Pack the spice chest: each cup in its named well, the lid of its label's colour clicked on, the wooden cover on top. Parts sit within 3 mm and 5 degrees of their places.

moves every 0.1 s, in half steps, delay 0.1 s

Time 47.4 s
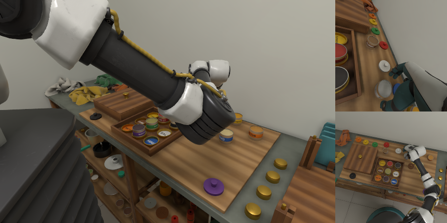C527 R537591436500600499497501600067t515506624i523587626m506588625r490540566l479539560e515542335

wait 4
R499496498
hold
R499494498
hold
hold
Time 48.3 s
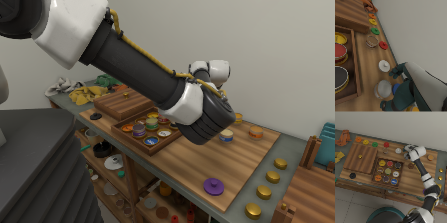C527 R537591436500600500497500600067t515506624i523587626m506588625r490540566l479539560e516542335

hold
R497512499t500505500i500497500m501495500
R497528502
R497532502t500505500i500497500m500495500
R498524501t500504500i500496500m500495500
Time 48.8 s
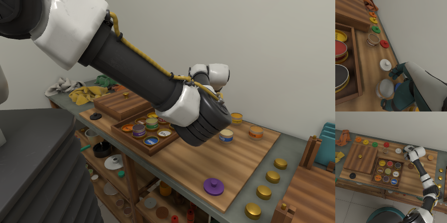C527 R537596436500600500497500600058t515511624i523584626m506582626r490540566l479539560e513544336

R497518499t500504500m500495500
R499510498t500504500i500496500m500495500
Rt500504500i500496500m500495500
Rt500504500i500495500m500494500
Rt500504500i500495500m500494500
